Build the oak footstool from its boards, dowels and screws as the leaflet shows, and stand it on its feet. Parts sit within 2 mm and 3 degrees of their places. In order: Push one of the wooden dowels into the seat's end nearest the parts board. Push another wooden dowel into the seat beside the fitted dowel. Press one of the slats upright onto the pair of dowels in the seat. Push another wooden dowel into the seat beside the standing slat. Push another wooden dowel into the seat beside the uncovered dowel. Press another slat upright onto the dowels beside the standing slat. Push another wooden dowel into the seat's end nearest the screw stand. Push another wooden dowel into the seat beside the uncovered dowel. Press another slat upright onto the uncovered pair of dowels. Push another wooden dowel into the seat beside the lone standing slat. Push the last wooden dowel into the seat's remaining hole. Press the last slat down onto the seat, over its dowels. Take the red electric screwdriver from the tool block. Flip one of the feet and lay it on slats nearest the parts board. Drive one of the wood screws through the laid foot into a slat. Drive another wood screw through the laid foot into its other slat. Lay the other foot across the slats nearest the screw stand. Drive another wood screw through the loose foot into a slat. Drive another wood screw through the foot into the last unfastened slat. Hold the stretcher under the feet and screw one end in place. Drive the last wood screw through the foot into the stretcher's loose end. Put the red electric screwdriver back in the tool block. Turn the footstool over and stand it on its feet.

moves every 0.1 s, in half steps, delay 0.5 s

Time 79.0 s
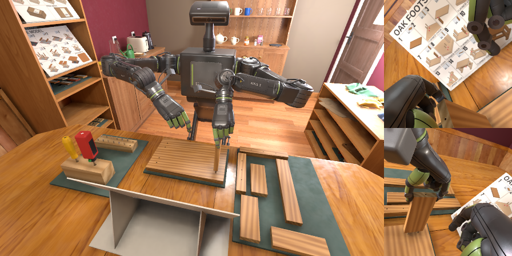C535 R491597395528596510562490422046t513505622i515589623m506544574r490540566l479539559e410557465 L527604385511599500524497597036t515487625i515418625m506455563r490457556l478458551e603571413

L500506503
L500504503
L503506503
L503506503
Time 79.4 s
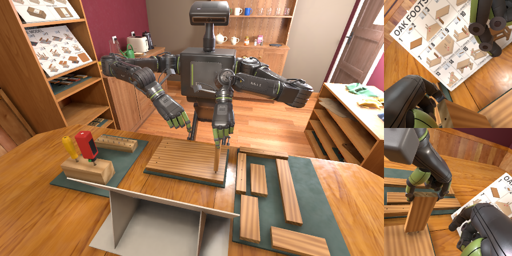C535 R491597395528596510562490422046t513505622i515589623m506544574r490540566l479539559e410557465 L527604385511599500524497597036t515487625i515418625m506455563r490457556l478458551e603571413

L502508504
L500510503
hold
hold
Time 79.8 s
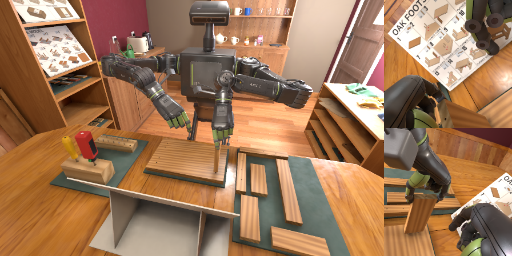C535 R491597395528596510562490422046t513505622i515589623m506544574r490540566l479539559e410557465 L526605385511599500524497597036t515487625i515418625m506455563r490457556l478458551e603572413

L501504501
L500500503
L500496503
L500492503
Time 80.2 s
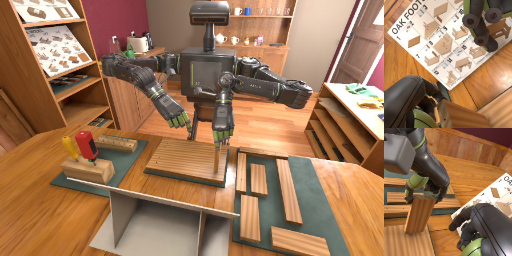C535 R491596395528596510562490422046t513505622i515589623m506544574r490540566l479539559e410557465 L527606385511599499524498597036t514487625i514418625m506455563r490457556l478458551e603572413

L500488503499500501500
L499484504
L497482503
L497484503
L500488503
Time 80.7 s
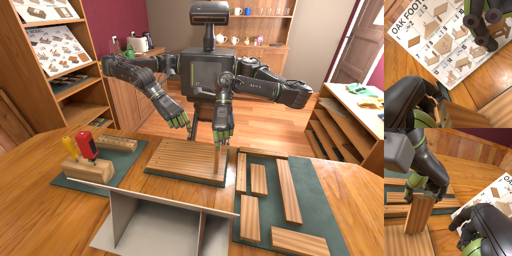C535 R491597395528596510562490422046t513505622i515589623m506544574r490540566l479539559e410557465 L527606385511599500524497597036t514487625i515418625m506455563r490457556l478458551e603572413

hold
hold
L501492501
hold
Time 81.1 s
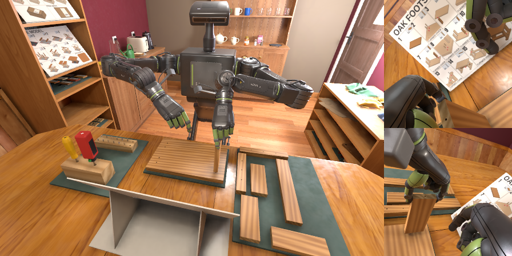C535 R491597395528596510562490422046t513505622i515589623m506544574r490540566l479539559e410556465 L526604385510599499524498597036t515487625i515418625m506455563r490457556l478458551e603572413

L500490500
hold
L501492501
L503496503
L504500501
L504504501
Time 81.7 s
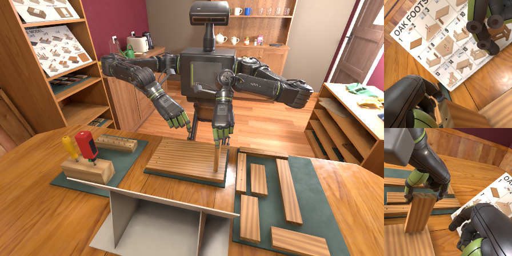C535 R491597395528596510562490422046t513505622i515589623m506544574r490540566l479539559e410556465 L526604385510599499524498597036t515487625i515418625m506455563r490457556l478458551e603571413

L503504503501500501500
L502502504
L502498504
hold
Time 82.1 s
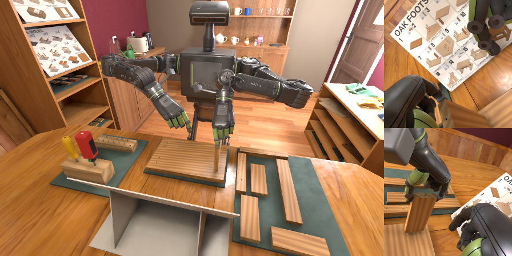C535 R491597395528596510562490422046t513505622i515589623m506544574r490540566l479539559e410556465 L527605385510599499524498597036t515487625i515418625m506455563r490457556l478458551e603572413

L500498503
L500498503500498500500
hold
L500498503500500500500
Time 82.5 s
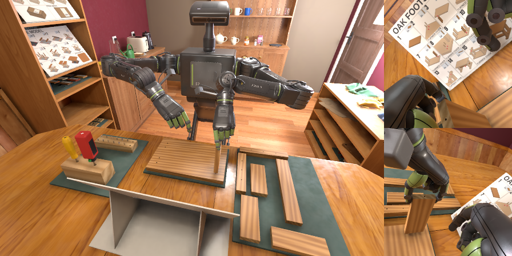C535 R491597395528596510562490422046t513505622i515589623m506544574r490540566l479539559e410556465 L527606385509600500524498597036t515487625i515418625m506455563r490457556l478458551e604573414

hold
L500494503
L500492503
L500488503
L500484503500498500500
L500480503
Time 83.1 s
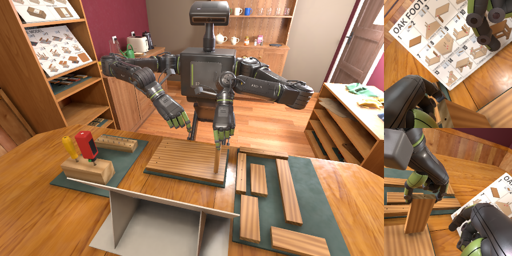C535 R491597395528596510562490422046t513505622i515589623m506544574r490540566l479539559e410557465 L527606385509600499523498597036t515487625i515418625m506455563r490457556l478458551e604573414

L500480503e499484499
L499484501499498499500
L500486500
hold
hold
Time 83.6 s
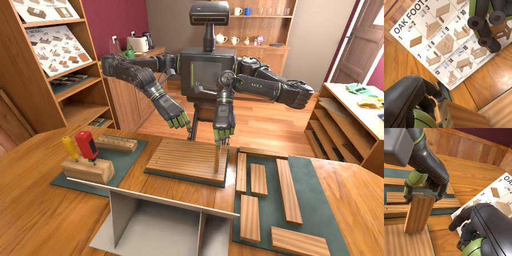C535 R491597395528596510562490422046t513505622i515589623m506544574r490540566l479539559e410556465 L527604386509600500523498597036t515487625i515418625m506455563r490457556l478458551e604572414

L501488501
hold
hold
hold
